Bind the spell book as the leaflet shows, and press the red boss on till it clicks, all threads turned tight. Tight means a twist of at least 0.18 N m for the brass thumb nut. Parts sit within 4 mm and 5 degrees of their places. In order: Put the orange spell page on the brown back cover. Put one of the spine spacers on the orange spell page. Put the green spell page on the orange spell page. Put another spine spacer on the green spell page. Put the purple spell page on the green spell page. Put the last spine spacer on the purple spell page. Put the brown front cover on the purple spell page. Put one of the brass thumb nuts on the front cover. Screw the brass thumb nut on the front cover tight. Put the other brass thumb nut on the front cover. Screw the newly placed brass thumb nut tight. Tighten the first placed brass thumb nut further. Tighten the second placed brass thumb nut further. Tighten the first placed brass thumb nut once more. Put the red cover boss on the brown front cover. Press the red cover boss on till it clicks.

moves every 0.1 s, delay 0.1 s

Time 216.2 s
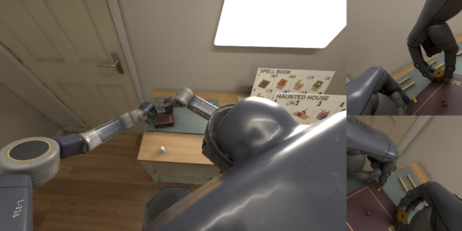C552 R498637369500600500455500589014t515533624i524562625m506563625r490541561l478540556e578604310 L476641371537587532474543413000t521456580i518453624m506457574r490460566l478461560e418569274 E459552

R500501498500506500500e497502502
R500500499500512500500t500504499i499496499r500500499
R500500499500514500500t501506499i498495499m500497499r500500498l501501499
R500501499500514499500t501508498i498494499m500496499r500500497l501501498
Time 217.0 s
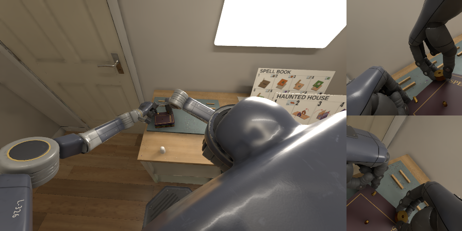C552 R498637369500600500476500597011t513535624i525560625m505562625r490541559l478541554e574607311 L476641371537587532474543413000t521456580i518453624m506457575r490460566l478461560e418569274 E459552

Rt502501500i499499500m501499500r500500501l501499501
Rt500501500i500499500m500499500
Rt500500499i500499499m500501500r501500500l500501500
Rt500493500i499507500m500507500r500499502l500500502
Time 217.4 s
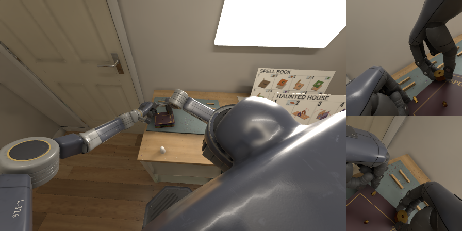C552 R498637369500600500476500597014t513533624i526561626m505563625r491542560l478540554e574607311 L476641371537587532474543413000t521456580i518453624m506457575r490460566l478461560e418569274 E459552

Rt501489500i498510500m501509500r500499504l500499503
Rt502490500i498509500m501506500r499499505l501499504
Rm501503500r499500504l501499503
Rt501497500
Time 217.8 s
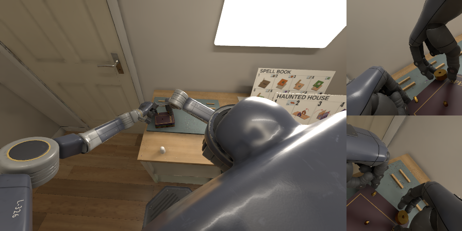C552 R498637369500600500476500597032t514524624i524571626m506571625r490540564l478540558e574607311 L476641371537587532474543413000t521456580i518453624m506457575r490460566l478461560e418569273 E459552

Rr500500502l500499501
R499498499l500500501
R499498500
hold
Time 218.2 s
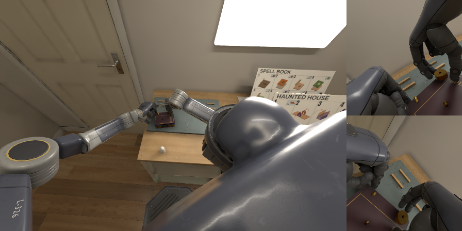C552 R497637369500600500476500597035t515522624i524572625m506572625r490540566l478539559e573607312 L476641371537587532474543413000t521456580i518453624m506457574r490460566l478461560e418569273 E459552

hold
hold
R501499498t500508500i500491500m500492500
R502499498t501502500i500498500m500499500
Rt501510499i499495499m500495499r500500498l500500499
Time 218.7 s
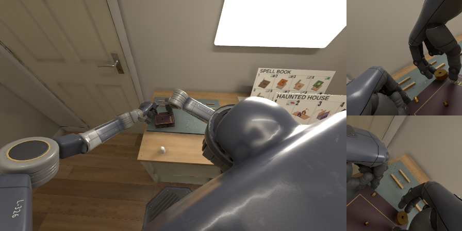C552 R498637369500600500476500597026t515526624i524567626m506567625r490540566l479539560e574607311 L476641371537587532474543413000t521456580i518453624m506457574r490460566l478461560e418569273 E459552

Rt500503500i500495500m500495500r500500499l501500500
Ri500495500m500495500r499500500
Rt500501500i500496500m500496500r500500501l500500501
Rt500503501i500500499m500500499
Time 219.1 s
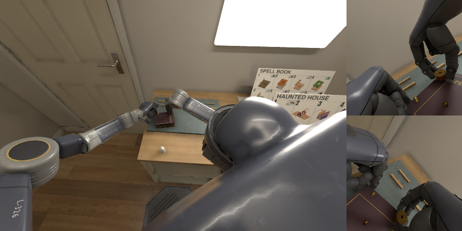C552 R498637369500600500476500597020t515529624i524564626m506564625r490540566l479539560e574607311 L476641371537587532474543413000t521456580i518453624m506457574r490460566l478461560e418569273 E459552

R500500498500502500500t500505499i499495499m500497499l500500499
R500500498500509500500t501514495i498490497m500493497r500500497l500500497
R499499498500515500500t502522492i498486496m499488496l501500497
R499499499500519500500r500500497e484505508
R500499499500518500500t504515496i499491498m500493498r500500497l501501498
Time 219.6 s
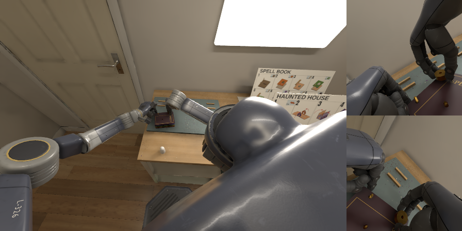C552 R498637369500600500491500600011t513534623i524561625m506560624r490540563l479539557e569609313 L476641371537587532474543413000t521456580i518453624m506457574r490460566l478461560e418569273 E459552

R500500499500511500500t503512497i498492498m500495498r500500497l501501498
R500499499t504509497i498491497r500500497l500500498
Rt503507498i498491497m500497499r500500497l500500498
Rt503505499i498491498l500500498
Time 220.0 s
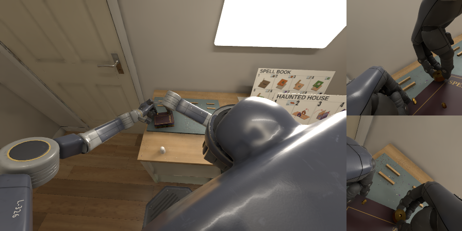C552 R498637369499600500505500600007t513537622i525562625m505556623r490540560l479540555e567610314 L476641371537587532474543413000t521456580i518453624m506457574r490460566l478461560e418569274 E459552

Rt503503499m501500500r500501497l500501498
Rt503501500i497492498l500501498
Rt502500501i497492498m501501501
Rt502499501i498493498m501502501r499502500
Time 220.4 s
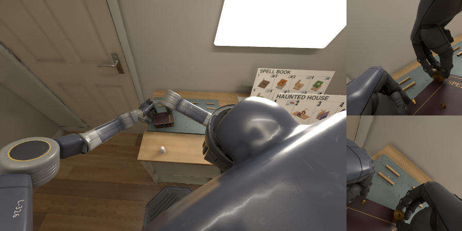C552 R498637369500600500505500600008t514536623i525562626m505556623r491541557l478541553e566610315 L476641371537587532474543413000t521456580i518453624m506457574r490460566l478461560e418569274 E459552

Rt501499501i498494499r499501502l501500501
Ri498496499m500502500r499500503l501499502
Rt501501500r500499503l501499503
Ri500499500r500500501l500500501
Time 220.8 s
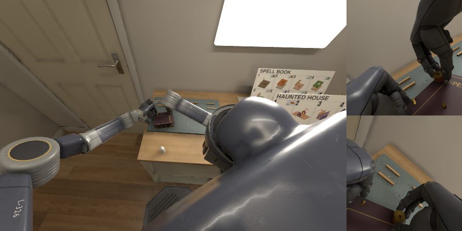C552 R498637369500600500505500600013t514532624i524561626m506558624r490541559l479540554e566610314 L476641371537587532474543413000t521456580i518453624m506457574r490460566l478461560e418569273 E459552

Rt500501500i500499500m500499500r500501498l500501499
Rt500499500i500500499m501500500r500500498l500500498
Rt500498500i500501499m501502500r500500498l500500499
Rt501497499i500502499m500504500l500500499
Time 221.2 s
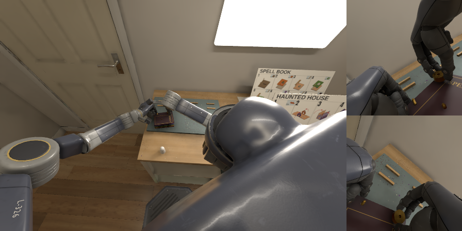C552 R498637369500600500505500600016t513530625i525564626m506559624r490541558l478540553e566610314 L476641371537587532474543413000t521456580i518453624m506457574r490460566l478461560e418569274 E459552

Rt501495500i500506500m500508501r500500501l500500501
Rt501492500i499508500m500513501r500498503l501499503
Rt501495501m500510501r500499506l501499504
Rt501497500i499502499m500505500l500500503
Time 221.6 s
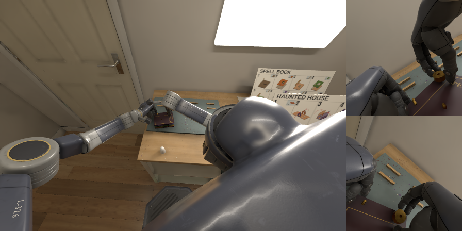C552 R498638369500600500505500600033t514523624i524572626m506571625r490540561l479540555e567610314 L476641371537587532474543413000t521456580i518453624m506457574r490460566l478461560e418569273 E459552

Rr500500504l500500503
R499499499i500499500m500499500
R497499499r500500502
R496499499500495500500l501500501
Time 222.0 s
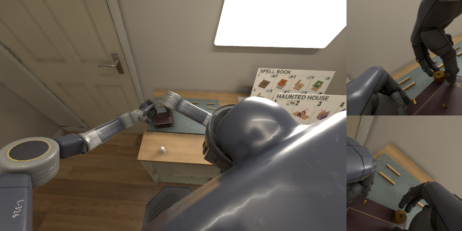C552 R497638369500600500505500600033t515523624i524571625m506571625r490540565l478540558e566610314 L476641371537587532474543413000t521456580i518453624m506457574r490460566l478461560e418569273 E459552

R498499499500482500500r500500501
R500499498501476500500e521491494
R501499498501485500500l500499501
hold
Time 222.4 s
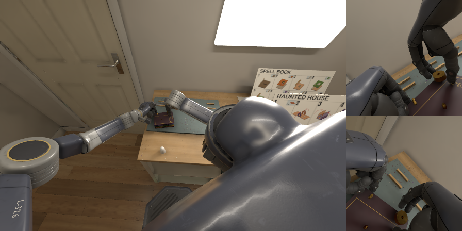C552 R497637369500600500480500598033t515523624i524571626m506571625r490540566l479539559e572608313 L476641371537587532474543413000t521456580i518453624m506457574r490460566l478461560e418569274 E459552

hold
hold
hold
Rt501510500i497492500m498490500
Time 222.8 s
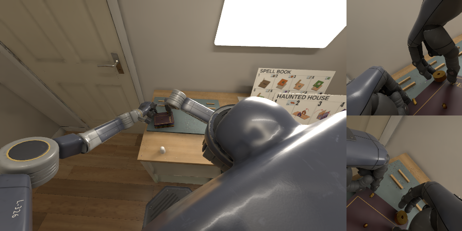C552 R497637369500600500480500598033t515523624i524571626m506571625r490540566l478539560e572608313 L476641371537587532474543413000t521456580i518453624m506457574r490460566l478461560e418569273 E459552

hold
Ri498491500
Rt500504500
Rt500506500i499491499m499498500
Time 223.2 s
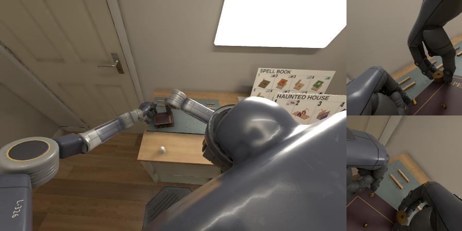C552 R497637369500600500480500598018t516529625i522564626m504562625r490540566l478539560e572608312 L476641371537587532474543413000t521456580i518453624m506457574r490460566l478461560e418569273 E459552

Rt500509499i499488498m499497500
Rt501512498i499486496m499496499
Rt501514496
R500500498t502516494i499488496m501497498
Rt501516495i499489497m502497498
hold
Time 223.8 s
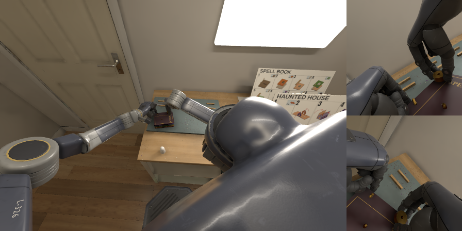C552 R497637369500600500480500598016t515531625i521563627m504561625r490540566l478539560e572608313 L476641371537587532474543413000t521456580i518453624m506457574r490460566l478461560e418569273 E459552

Rt499503499i500496498m500501500
Rt499510499i500497498
Rt500516498i500498498
Rt500518498i500494497m499499500
Rt502520496i500493498m500499500
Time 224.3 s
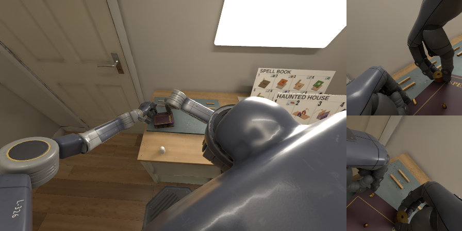C552 R497637369500600500480500598011t514537625i521564626m504562625r490540566l479539560e572608313 L476641371537587532474543413000t521456580i518453624m506457574r490460566l478461560e418569274 E459552

Rt502514496
Rt503512495i499490499
R499502499500499500500t502502498i498490499
Rt501495499i497490499
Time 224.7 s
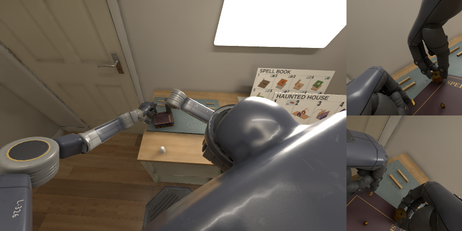C552 R497637369500600500480500598008t513541624i522567627m503561626r490540566l478539560e572608313 L476641371537587532474543413000t521456580i518453624m506457574r490460566l478461560e418569274 E459552

R499502499t501493499i497488497
hold
Rt503504500
Rt505512500m501500500
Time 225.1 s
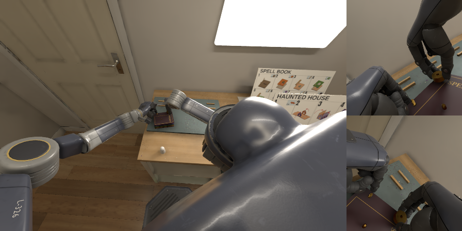C552 R497637369500600500479500598014t512531624i520561626m504561625r490540566l479539560e572608312 L476641371537587532474543413000t521456580i518453624m506457574r490460566l478461560e418569273 E459552

Rt505512501
R500500499500502500500
R500501499500512500500i500491497m500499499
R500501499500520500500t504511498m499498499
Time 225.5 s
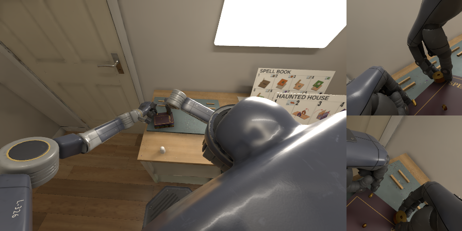C552 R497637369500600500482500598016t512532627i520563626m505562626r490540566l479539560e570609313 L476641371537587532474543413000t521456580i518453624m506457574r490460566l478461560e418569274 E459552

R500501499500516500500
Rm500499500
R500500499
hold
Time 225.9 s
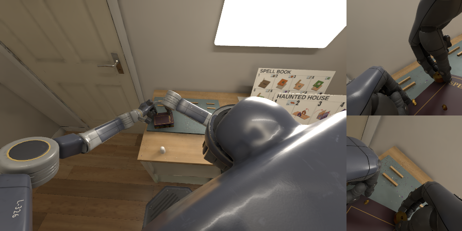C552 R497637369499600500500500600012t512533627i520560625m504561625r490540566l478539560e567610314 L476641371537587532474543413000t521456580i518453624m506457574r490460566l478461560e418569274 E459552

hold
hold
hold
hold
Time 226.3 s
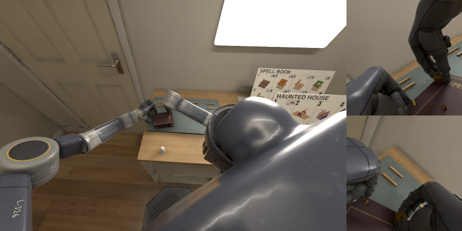C552 R496637369499600500500500600012t513533627i520560625m504561625r490540566l478539560e567610314 L476641371537587532474543413000t521456580i518453624m506457574r490460566l478461560e418569274 E459552

R500500499500512499500
R500500499500521499500e480503510
R499501498501516500500
hold
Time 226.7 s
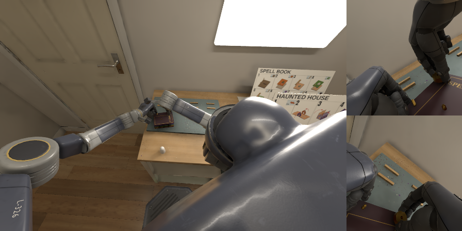C552 R496637369500600500518500598012t512534627i520560625m504562626r490540566l478539560e561611317 L476641371537587532474543413000t521456580i518453624m506457574r490460566l478461560e418569274 E459552

hold
hold
R500500499
R500500499499504499500
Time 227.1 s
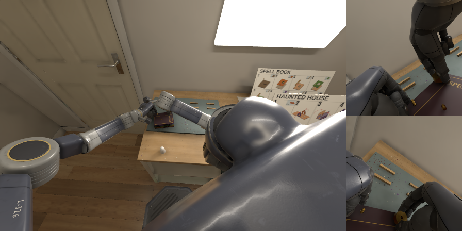C552 R496637369499600500521500598012t511534627i520560625m504562626r490540566l478539560e561612317 L476641371537587532474543413000t521456580i518453624m506457574r490460566l478461560e418569274 E459552

R500500499500514499500
R500500499500516499500
R499500499500509500500
hold
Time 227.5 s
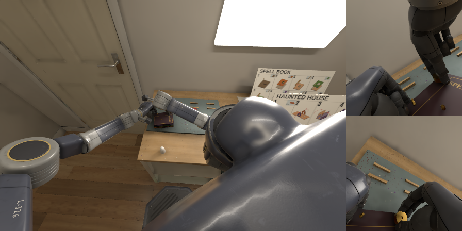C552 R496637369500600499536500593013t511533627i520560625m504562626r490540566l478539560e556612319 L476641371537587532474543413000t521456580i518453624m506457574r490460566l478461560e418569274 E459552

hold
R501501500500509500500e492498506
R500501500500518500500
R499501499500521499500
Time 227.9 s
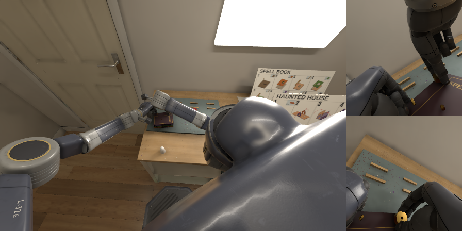C552 R496637369499600500545501589017t509530627i520562626m504562626r490540566l478539560e553612321 L476641371537587532474543413000t521456580i518452624m506457575r490460566l478461560e418569274 E459552

R499500499500520499500e490484522
R500501499501513500500e500479522
R502501500
hold
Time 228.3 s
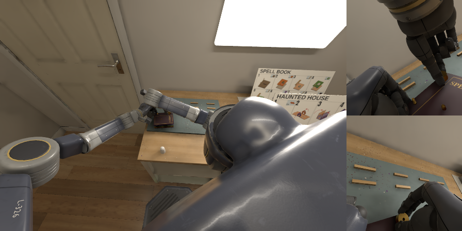C552 R496637369500600500564500577012t513533627i520558625m504563626r490540566l478539560e551607327 L476641371537587532474543413000t521456580i518453624m506457575r490460566l478461560e418569274 E459552

hold
hold
R500501499
hold
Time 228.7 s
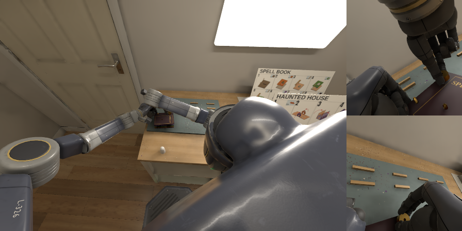C552 R496637369499600501564500577012t513533627i520557624m504563626r490540566l478539560e551607327 L476641371537587532474543413000t521456580i518453624m506457575r490460566l478461560e418569274 E459552

hold
Rm500497499
Rm500495499
Rm501494498
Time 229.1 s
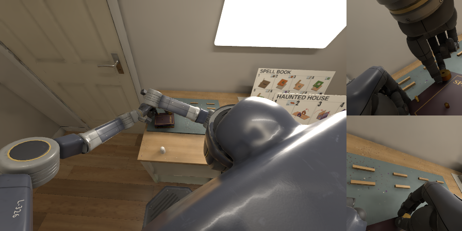C552 R496637369500600500564500577003t517540625i520554623m504563626r490540566l479539560e551607327 L476641371537587532474543413000t521456580i518453624m506457575r490460566l478461560e418569273 E459552

Rm501493498
hold
Rm501494497
Rm500497498
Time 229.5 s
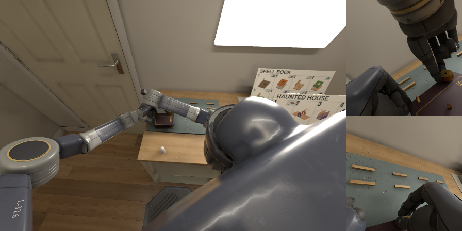C552 R496637369500600500564500577000t516541625i520554623m504559625r490540566l479539560e551607327 L476641371537587532474543413000t521456580i518453624m506457574r490460566l478461560e418569273 E459552

Rm500501500
Rm499505502
Rm499506502
Rm499503501
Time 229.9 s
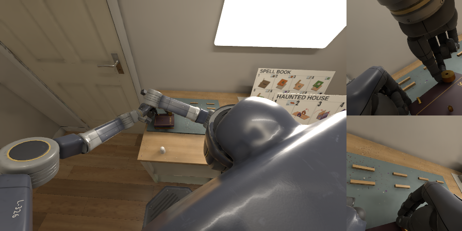C552 R496638369500600500564500577000t516542625i520554623m504560625r490540566l479539560e551607327 L476641371537587532474543413000t521456580i518453624m506457574r490460566l478461560e418569273 E459552

Rt499498500i501501501m501498500
Rt499485500i504512502m503504500
Rt499479500i504518502m503511500
hold
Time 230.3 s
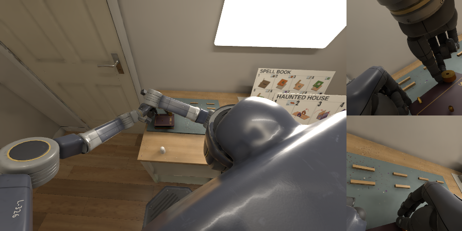C552 R496638369500600500564500577010t515536625i522560625m506563625r490540566l479539560e551607327 L476641371537587532474543413000t521456580i518453624m506457574r490460566l478461560e418569273 E459552

Rm500507500
hold
hold
hold
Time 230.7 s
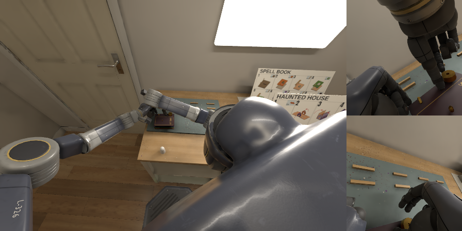C552 R496638369500600500564500577035t515522625i524572626m506572626r490540566l478539560e551607327 L476641371537587532474543413000t521456580i518453624m506457574r490460566l478461560e418569273 E459552

hold
L500499499
L501499500
L502499499
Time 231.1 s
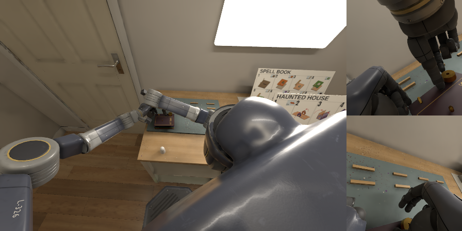C552 R496638369500600500564500577036t515522625i524572626m506573626r490540566l478539560e551607327 L476641371537587532474543413000t521456580i518453624m506457574r490460566l478461560e419569274 E459552

R500498499 L503499497
R502498496e503494505 L504499496
R504499492e508488509 L504499495
R506499491e510487508
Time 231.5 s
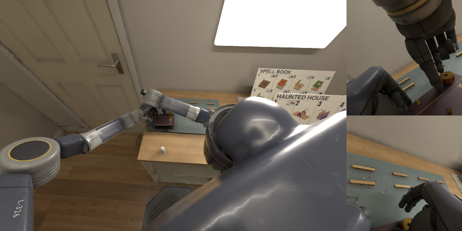C552 R497637368500600500564500577036t515521625i524572626m506573626r490540566l479539560e553604328 L477641371537587532474543413000t521456580i518453624m506457574r490460566l478461560e418570273 E459552

R506499491e509490505 L501500496
R504500493500486500500e520490500
R502500496500466500500e536486494
R502499498499454499500e547481488
